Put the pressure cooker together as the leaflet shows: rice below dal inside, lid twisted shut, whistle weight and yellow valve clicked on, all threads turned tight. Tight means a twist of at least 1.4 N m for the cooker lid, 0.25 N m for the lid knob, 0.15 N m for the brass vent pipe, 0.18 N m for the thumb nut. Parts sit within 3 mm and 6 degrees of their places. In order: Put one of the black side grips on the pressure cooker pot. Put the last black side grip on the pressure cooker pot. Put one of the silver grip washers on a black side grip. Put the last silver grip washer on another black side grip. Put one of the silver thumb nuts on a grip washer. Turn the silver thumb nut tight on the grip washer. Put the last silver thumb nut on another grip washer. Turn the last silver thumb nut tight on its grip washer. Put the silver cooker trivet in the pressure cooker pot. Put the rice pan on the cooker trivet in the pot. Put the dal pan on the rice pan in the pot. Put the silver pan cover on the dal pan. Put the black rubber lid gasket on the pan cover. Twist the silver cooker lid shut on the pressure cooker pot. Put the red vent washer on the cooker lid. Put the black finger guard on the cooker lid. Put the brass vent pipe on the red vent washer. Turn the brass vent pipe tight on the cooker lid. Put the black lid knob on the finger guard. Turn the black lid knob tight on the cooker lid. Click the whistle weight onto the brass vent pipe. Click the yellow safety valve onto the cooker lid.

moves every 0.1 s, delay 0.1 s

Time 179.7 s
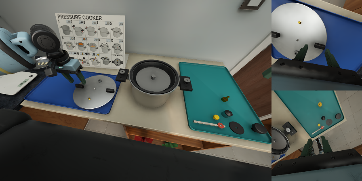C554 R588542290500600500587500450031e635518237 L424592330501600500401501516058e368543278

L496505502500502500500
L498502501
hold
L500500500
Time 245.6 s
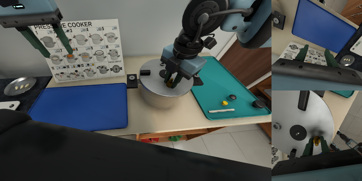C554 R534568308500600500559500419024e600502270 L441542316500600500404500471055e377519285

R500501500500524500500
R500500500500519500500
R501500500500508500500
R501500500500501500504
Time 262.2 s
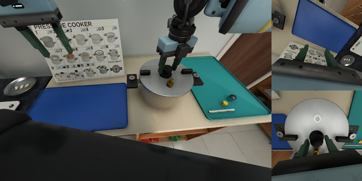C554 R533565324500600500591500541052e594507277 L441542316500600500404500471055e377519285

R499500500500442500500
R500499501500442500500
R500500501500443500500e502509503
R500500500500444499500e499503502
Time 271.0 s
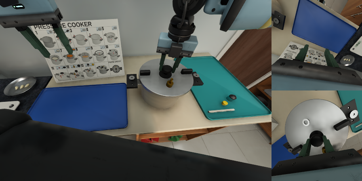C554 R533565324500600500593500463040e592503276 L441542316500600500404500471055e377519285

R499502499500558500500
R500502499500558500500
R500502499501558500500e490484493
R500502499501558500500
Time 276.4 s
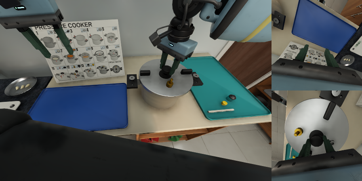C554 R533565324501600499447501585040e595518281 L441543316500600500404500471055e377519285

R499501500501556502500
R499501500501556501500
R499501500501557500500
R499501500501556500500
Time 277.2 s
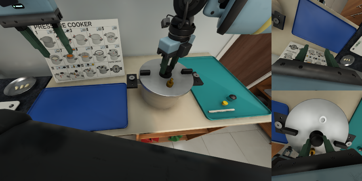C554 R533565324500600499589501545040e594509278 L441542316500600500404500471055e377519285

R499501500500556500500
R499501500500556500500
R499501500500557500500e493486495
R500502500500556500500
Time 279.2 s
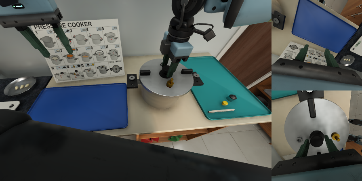C554 R533565324500600500515500401052e588496272 L441542316500600500404500471055e377519285

R500499500500497500500
R500499500500481500500
R500500500500463500500
R500501500500454500500
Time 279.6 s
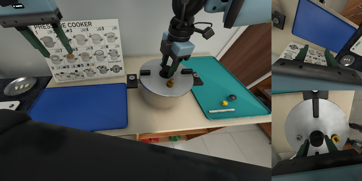C554 R533565324500600500533500406052e589497273 L441542316500600500404500471055e377519285

R500500500500453500500
R500500500500453500500
R500500500500456499500e504508503
R499500500500472499500
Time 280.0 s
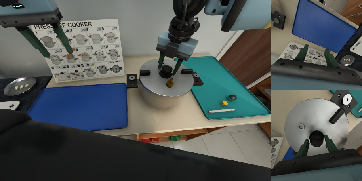C554 R533565324500600500586500448052e592502275 L441542316500600500404500471055e377519285

R499500500500490500500
hold
R500500500500500500460
R500500500500501500460
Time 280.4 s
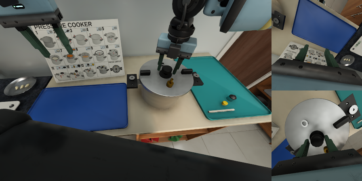C554 R533565324500600500593500464052e592503276 L441542316500600500404500471055e377519285

R500500500500501500460
R500500500500500500460
hold
hold
R500500500500522501505
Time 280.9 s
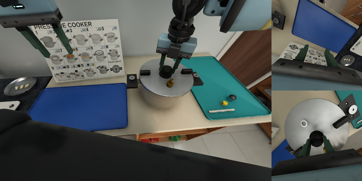C554 R533565324500600500593500463039e592503276 L441542316500600500404500471055e377519285

R500500500500544501500
R500500500500555501500e493486494
R500500500500552500505
R500500500500534499500
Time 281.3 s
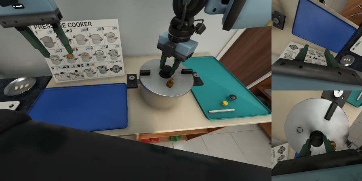C554 R533565324500600500558500418042e591500274 L441542316500600500404500471055e377519284

hold
R501500500500504500500
hold
R501500500500502500505
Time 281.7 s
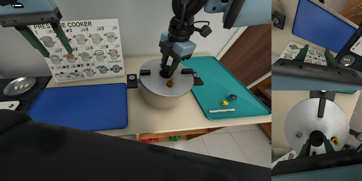C554 R533565324500600500541500409040e589498273 L441542316500600500404500471055e377519284

hold
hold
R501500500500501500500
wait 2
R501500500500523500500
R501500500500545500500
R501500500500555500505
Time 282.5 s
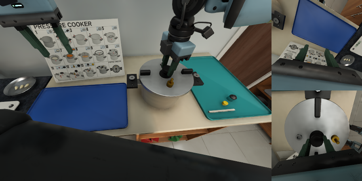C554 R533565324500600500521500402041e589497273 L441542316500600500404500471055e377519284

R500500499500551500500
R500500499500534500500
hold
hold
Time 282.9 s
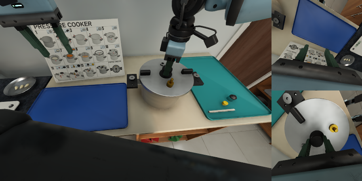C554 R533565324500600501465501406041e586492271 L441542316500600500404500471055e377519284

R500500499499502500505
hold
hold
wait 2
R500500499499501500512
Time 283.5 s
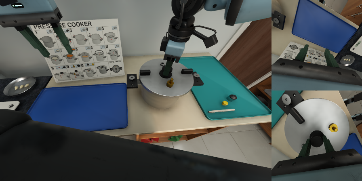C554 R533565324500600500464501407040e586492271 L441542316500600500404500471055e377519284

hold
R500500500
hold
R500500501500488500500
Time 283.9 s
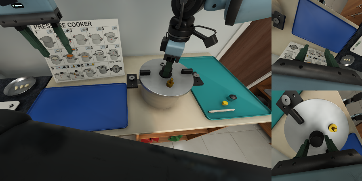C554 R533565324500600500463500407052e585492271 L441542316500600500404500471055e377519285

R500500500500467500500e506506503
R500500500500453500500
R500500500500448500500
R500501500500447500500
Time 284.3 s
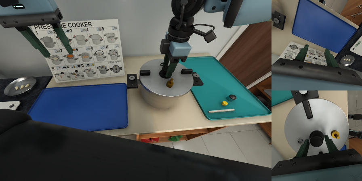C554 R533565324500600500513500401052e587495272 L441542316500600500404500471055e377519285

R500500500500447500500
R500500500500447500500
R500500500500447500500e505510504
R499500500500447500500
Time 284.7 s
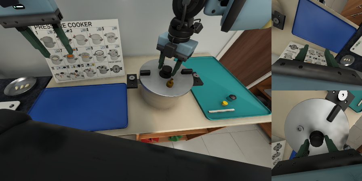C554 R533566324500600500579500439052e592502275 L441542316500600500404500471055e377519285

R499499500500447500500
R500500500500447500500
R501500501500448499500
R500500500501448499500
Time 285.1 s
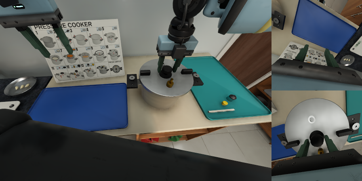C554 R533565324500600500599500513052e594507277 L441542316500600500404500471055e377519285

R499500500500447500500e502508503
R500500500500446500500
R500500500500447500500
R500500500500459500500
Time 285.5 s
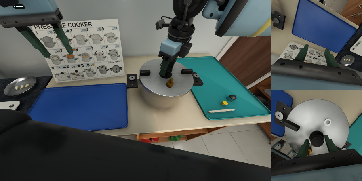C554 R533565324500600500561500579052e595511278 L441542316500600500404500471055e377519285

R500500500500479500500
hold
hold
R500501500500500500460
R500501500500500500460
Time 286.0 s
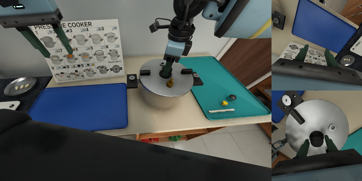C554 R533565324500600500537500593052e596513279 L441542316500600500404500471055e377519285

R500500500500500500460
R500500500500501500460
hold
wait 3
R500500500500522500505
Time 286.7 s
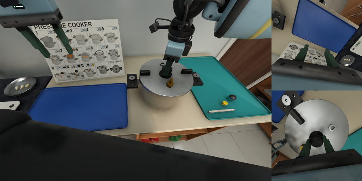C554 R533566324500600500536500593039e596513279 L441542316500600500404500471055e377519285

R500500500500544500500e497488496
R500500499500555500505
R500500499499556500500
R500500499499555501500
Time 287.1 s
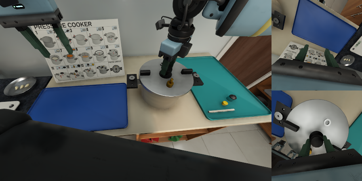C554 R533565324500600500576499565041e595510278 L441542316500600500404500471055e377519284

R500500499500556501505
R499500499500556500500e495486495
R499500500500555500500
R499500500500556501500
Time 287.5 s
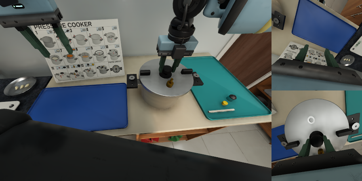C554 R533566324500600500600500492042e593506277 L441542316500600500404500471055e377519285

R499500499500555501500
R500500499500555500500e493486494
R500500500500551500500
R500500500500533500500
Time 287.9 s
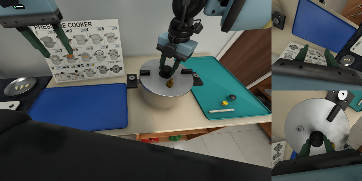C554 R533566324500600500565500424041e591500274 L441542316500600500404500471055e377519285

R500500500500515500500
R501500500500504500505
hold
hold
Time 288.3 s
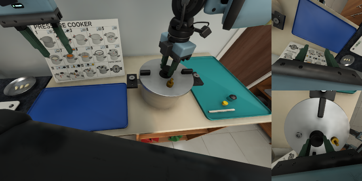C554 R533565324500600500541500409040e590498273 L441542316500600500404500471055e377519284

hold
hold
R501500500500501500512
hold
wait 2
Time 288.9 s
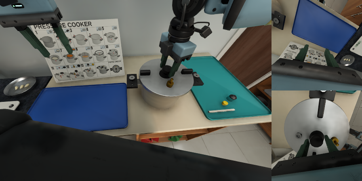C554 R533565324500600500540500408052e590498274 L441542316500600500404500471055e377519285

hold
hold
R500493500
R502486500500500500490
R509480499
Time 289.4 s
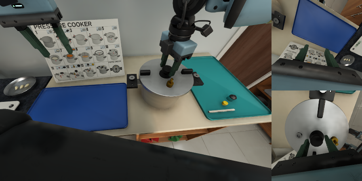C554 R533563324500600500540500408052e590498273 L441542316500600500404500471055e377519284

R518479498500499500500
R533486496500498500500
R547497495500497500500
R556505494500496500500e542513481
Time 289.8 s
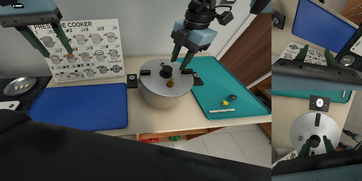C554 R544557323500600500542500409042e596496269 L441542316500600500404500471055e377519285

R559507493500496500500e543518480
R559511493500496500500
R558516493500496499500
R555522493499496499500
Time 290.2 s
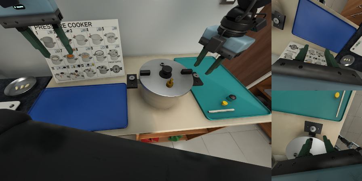C554 R569561320499600501547501412042e614503260 L441542316500600500404500471055e377519285

R553526494500497500500
R552530494500497500500
R552532493500496499500e522520479
R551532494500496499500e519520480
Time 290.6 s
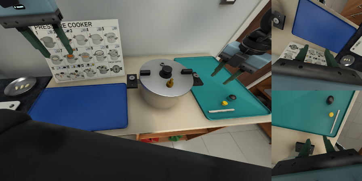C554 R592573317499600500552500414042e627513250 L441542316500600500404500471055e377519285

R551532494500497500500e517520481
R550532494500497500500
R547528495500497499500
R539525495500498499500
